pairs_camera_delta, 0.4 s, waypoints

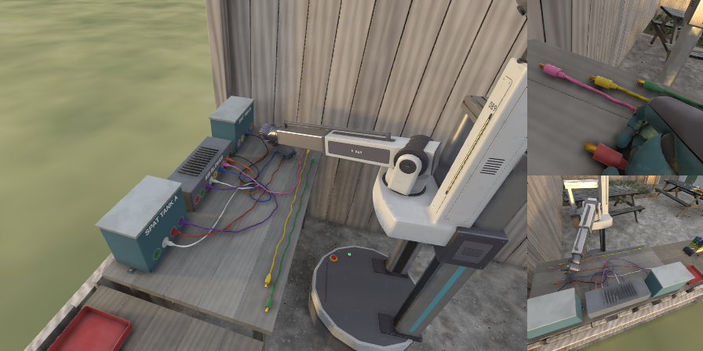R 133 -120 1616, 4 46 89, 95 26 -18, 10, tips 18 27 104, 18 68 105, 6 36 87, -8 32 78, -18 33 70. Base. Camera 902, 2 -78 -62

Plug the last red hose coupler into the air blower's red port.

position x=+0 y=+1 z=+1 rotation rx=+0.0 ry=-0.2 rz=+0.0 grip=-8 thumb thumb_x=-1 thumb_y=+5 thumb_z=+0 index index_x=+0 index_y=-7 index_z=+0 middle middle_x=+0 middle_y=+0 middle_z=+0 ring ring_x=+0 ring_y=-1 ring_z=-1 little little_x=+0 little_y=+0 little_z=+0 | base forward=+0 left=+0 turn_left=+0.0
